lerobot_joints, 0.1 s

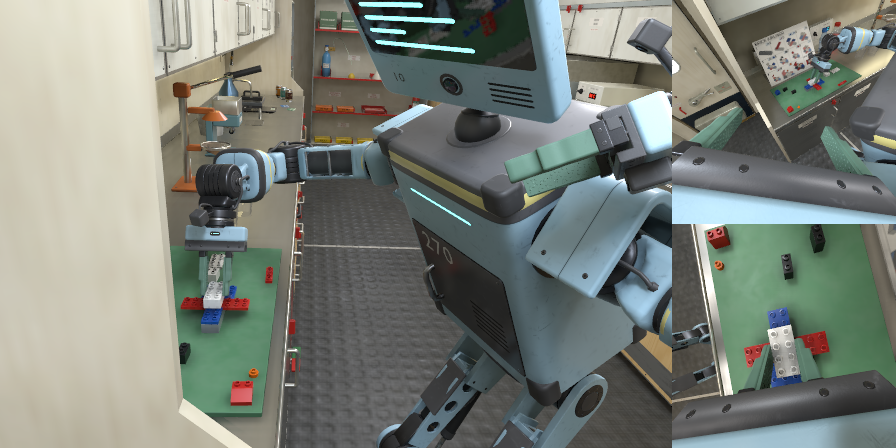R joints 92 57 -66 112 -93 74 -19, 497 -210 65, 15 41 -90, 94 -34 0, 30. L joints 52 85 52 140 -50 81 3, 252 262 417, 64 -59 -50, -77 -53 -36, 110. Torso joints 414. Base. Camera 619 610 551, -38 -84 -39, -92 39 5
{"right_j1.pos": 91.5, "right_j2.pos": 56.9, "right_j3.pos": -65.6, "right_j4.pos": 112.1, "right_j5.pos": -92.7, "right_j6.pos": 73.7, "right_j7.pos": -19.1, "right_grip.pos": 28, "left_j1.pos": 51.7, "left_j2.pos": 85.4, "left_j3.pos": 51.6, "left_j4.pos": 140.1, "left_j5.pos": -50.1, "left_j6.pos": 81.1, "left_j7.pos": 2.9, "left_grip.pos": 100, "t1.pos": 414.4, "forward.pos": 0.0, "left.pos": 0.0, "turn_left.pos": 0.0}

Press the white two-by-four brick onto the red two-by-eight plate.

{"right_j1.pos": 91.4, "right_j2.pos": 56.9, "right_j3.pos": -65.6, "right_j4.pos": 112.1, "right_j5.pos": -92.8, "right_j6.pos": 73.6, "right_j7.pos": -19.1, "right_grip.pos": 18, "left_j1.pos": 51.7, "left_j2.pos": 85.4, "left_j3.pos": 51.6, "left_j4.pos": 140.1, "left_j5.pos": -50.1, "left_j6.pos": 81.1, "left_j7.pos": 2.9, "left_grip.pos": 100, "t1.pos": 414.4, "forward.pos": 0.0, "left.pos": 0.0, "turn_left.pos": 0.0}
